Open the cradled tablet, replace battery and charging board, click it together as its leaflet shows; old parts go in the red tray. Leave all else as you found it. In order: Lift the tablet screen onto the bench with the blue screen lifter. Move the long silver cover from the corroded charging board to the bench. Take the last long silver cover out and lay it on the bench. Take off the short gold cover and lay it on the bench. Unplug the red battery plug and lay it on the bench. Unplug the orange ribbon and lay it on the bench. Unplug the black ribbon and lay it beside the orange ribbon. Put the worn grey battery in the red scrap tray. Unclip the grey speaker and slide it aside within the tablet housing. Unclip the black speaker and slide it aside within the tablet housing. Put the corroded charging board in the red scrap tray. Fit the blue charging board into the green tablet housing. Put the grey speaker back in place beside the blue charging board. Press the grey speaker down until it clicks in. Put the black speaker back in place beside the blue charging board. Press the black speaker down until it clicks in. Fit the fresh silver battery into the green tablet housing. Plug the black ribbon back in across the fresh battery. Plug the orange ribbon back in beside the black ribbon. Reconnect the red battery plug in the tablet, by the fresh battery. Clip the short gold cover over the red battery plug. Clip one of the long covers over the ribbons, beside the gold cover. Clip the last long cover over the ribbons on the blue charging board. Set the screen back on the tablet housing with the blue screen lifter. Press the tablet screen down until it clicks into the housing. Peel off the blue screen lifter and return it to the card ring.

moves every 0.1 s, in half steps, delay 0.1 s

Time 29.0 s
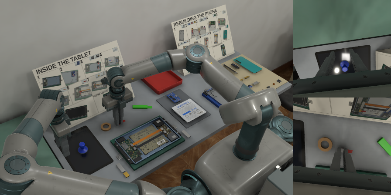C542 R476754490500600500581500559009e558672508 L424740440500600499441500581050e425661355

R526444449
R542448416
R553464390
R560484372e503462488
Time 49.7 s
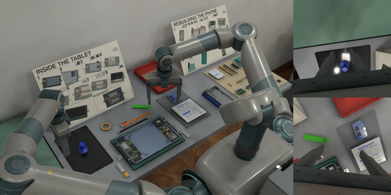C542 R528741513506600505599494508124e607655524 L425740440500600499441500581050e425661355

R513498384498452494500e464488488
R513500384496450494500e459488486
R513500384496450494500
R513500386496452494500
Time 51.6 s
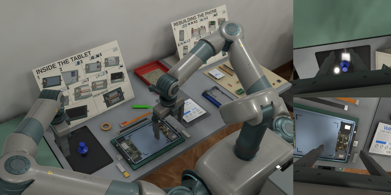C542 R532744474510599507577488563124e590652519 L425740440500600499441500581050e425661355

R502510500502498500460
R502514500500498500460e494504500
R502518500500500500466
R502520500
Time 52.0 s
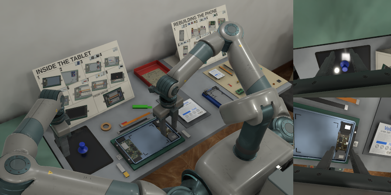C542 R532746474510599507577488563044e589652519 L425740440500600499441500581050e425661355

R502518500
R502516500
R504510498
R508504496
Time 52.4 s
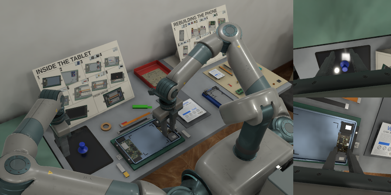C542 R532749474510599507577488563033e588654519 L425740440500600499441500581050e425661355

R510500492
R510500490
hold
hold
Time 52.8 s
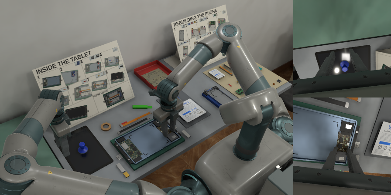C542 R533749474510599508577488562033e588654519 L424740440500600499441500581050e425661355

R508500492
hold
hold
R508498490496498502500
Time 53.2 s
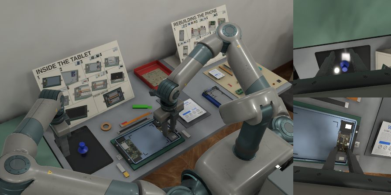C542 R533749473509599508577488562033e588653519 L424740440500600499441500581050e425661355

R508496490494498504500
R508496490494498504500
R510496490494498504500
R510498490494498502500
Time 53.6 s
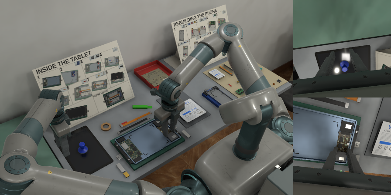C542 R533749473507600507578490562033e590653519 L424740440500600499441500581050e425661355

R508498490492498504500
R508498492492498504500
R508498494492498504500
R506498494492498506500
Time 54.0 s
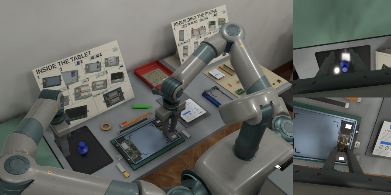C542 R533749473504600505578494563033e593654521 L424740440500600499441500581050e425661355

R506498496492498506500
R504500496
R502500496
hold
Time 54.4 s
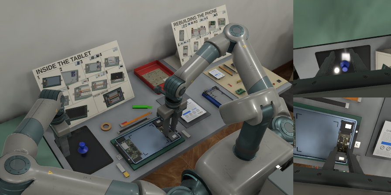C542 R533749473500600502578499563033e597656523 L425740440500600499441500581050e425661355

hold
R504500498498500500500
hold
hold
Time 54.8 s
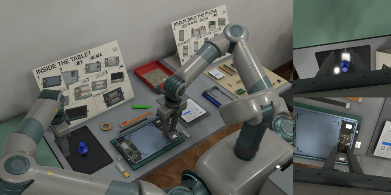C542 R533749473500600501578499563033e597656523 L424740440500600499441500581050e425661355

hold
R502498496500498500467
hold
hold
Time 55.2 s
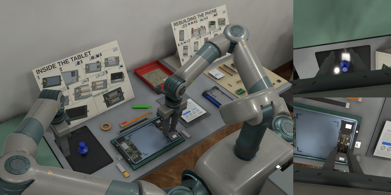C542 R533749473500600501578500563029e597657523 L425740440500600499441500581050e425661355

hold
R502496498498502500500
R502492498
R494486498498506500500
R484484497500508500500
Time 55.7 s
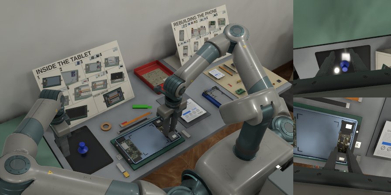C542 R533748473500600500578500563029e597657523 L425740440500600499441500581050e425661355

R466486491498508498500
R447492480496506496500e445498484
R435498471492504496500e433508481
R433504467488502493500e427518481
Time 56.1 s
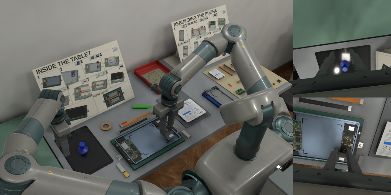C542 R528746472501600499580500559029e593656521 L425740440500600499441500581050e425661355

R447510472488500493500
R467514481490500496500
R486516489494500498500
R498514496
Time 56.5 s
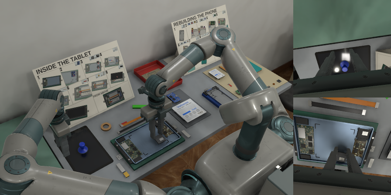C542 R518748467506600493581500559029e582658518 L424740440500600499441500581050e425661355

hold
hold
R502500500
hold
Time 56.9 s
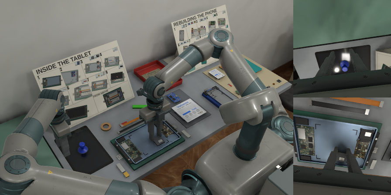C542 R518750466506599492581500559029e581660519 L425740440500600499441500581050e425661355

hold
R502490500500500500510
R504480504502500498504
R519472533510502496500
R535472566518504495500
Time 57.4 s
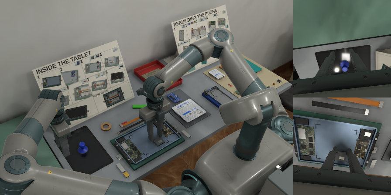C542 R518749467506599492581500559033e581660519 L425740440500600499441500581050e425661355

R546488590524506495500e544472506
R548506592524508495500e538482506
R535518564518506497500
R519522533
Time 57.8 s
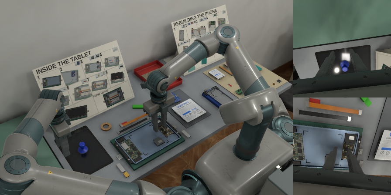C542 R523746479508600503582491556033e588655519 L425740440500600499441500581050e425661355

R507516512
R502508508
R500502508
R498500510
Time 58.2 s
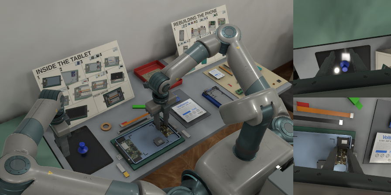C542 R525749484509599507583488554033e589656520 L424740440500600499441500581050e425661355

hold
R498500508
hold
hold
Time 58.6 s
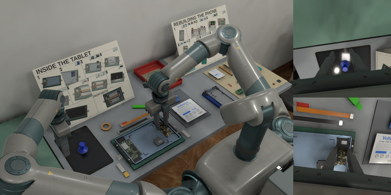C542 R525749484510599507583488555033e589656520 L425740439500600500441500581050e425661355

R498498508500502504500
R496498508500502506500
R496496508498502506500
R496496508498500508500
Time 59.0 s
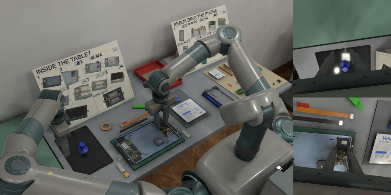C542 R525749484509599505583489555033e590657520 L425740439500600499441500581050e425661355

hold
R498498508500502508500
R498498506500502508500
R498496506498502510500
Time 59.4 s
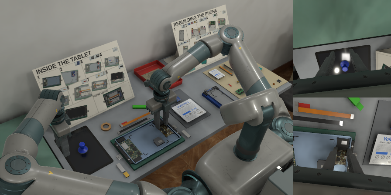C542 R525749484507600503583493556033e592658522 L425740439500600499441500581050e425661356

R500496504498502510500
R500496502497502512500
hold
R500498500500502506500
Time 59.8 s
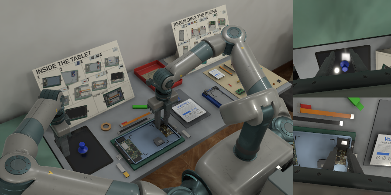C542 R525749484502600500583498555033e595659523 L425740440500600499441500581050e425661355

hold
hold
R500498500500500500467
hold
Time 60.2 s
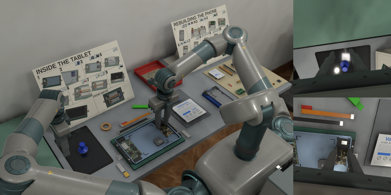C542 R525749484500600500584500555033e597659524 L424740440500600499441500581050e425661355

hold
hold
R500496500502500502500
R500492498502498502500
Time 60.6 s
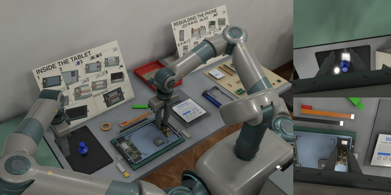C542 R525749484501600500583500555029e597659524 L425740440500600499441500581050e425661355

R498486492502494502500
R493482482500492500500
R481484467502492502500
R466490454504494504500e447484478
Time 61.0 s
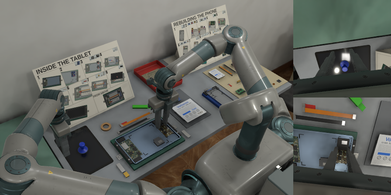C542 R524747482500600500582500558029e596658523 L425740440500600499441500581050e425661355

R454498446508496506500e433482471
R450504446512498509500e427482467
R460510456512500509500e439490471
R473514471510500508500
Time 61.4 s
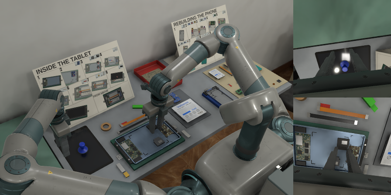C542 R517747474497600505580499559029e586655519 L424740439500600499441500581050e425661355

R489516485
R496514496502500504500
hold
hold
